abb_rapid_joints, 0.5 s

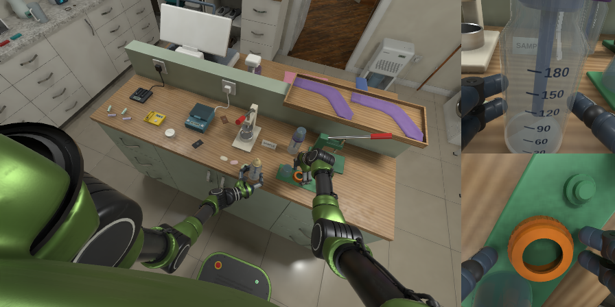R joints -6 25 51 21 -48 142, 636 -137 29, -9 -6 -99, -82 -56 11, 69, tips 0 -44 145, 12 42 146, -12 42 147. L joints -8 -1 55 115 -48 -35, 565 74 48, 97 -18 -19, -18 -98 0, 50, tips 0 34 144, 12 -33 146, -12 -34 146. Torso joints 817. Base. Camera 99 24 948, 49 19 -85, 35 -94 0
T_ROB_R: MoveAbsJ [-6.3,25.2,51.4,20.8,-47.8,141.7], vmax, fine, tool0;
T_ROB_R: g_MoveTo 68.9;
T_ROB_R: Set_thumb [0.0,-43.9,145.1];
T_ROB_R: Set_index [11.5,42.2,146.3];
T_ROB_R: Set_middle [-11.5,42.0,146.6];
T_ROB_L: MoveAbsJ [-7.6,-1.5,55.3,114.6,-48.2,-35.0], vmax, fine, tool0;
T_ROB_L: g_MoveTo 50.0;
T_ROB_L: Set_thumb [0.0,33.6,144.5];
T_ROB_L: Set_index [11.5,-33.4,146.1];
T_ROB_L: Set_middle [-11.5,-33.8,146.0];
Set_torso [816.9];
Set_base [0.0,0.0,0.0];

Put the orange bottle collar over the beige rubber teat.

T_ROB_R: MoveAbsJ [-6.3,25.1,51.4,20.9,-47.7,141.6], vmax, fine, tool0;
T_ROB_R: g_MoveTo 57.3;
T_ROB_R: Set_thumb [0.0,-37.9,145.1];
T_ROB_R: Set_index [11.5,36.3,146.3];
T_ROB_R: Set_middle [-11.5,37.0,146.6];
T_ROB_L: g_MoveTo 35.5;
T_ROB_L: Set_thumb [0.0,1.4,133.5];
T_ROB_L: Set_index [11.5,-3.6,137.0];
T_ROB_L: Set_middle [-11.5,-3.1,136.1];
Set_base [0.0,-0.1,0.0];
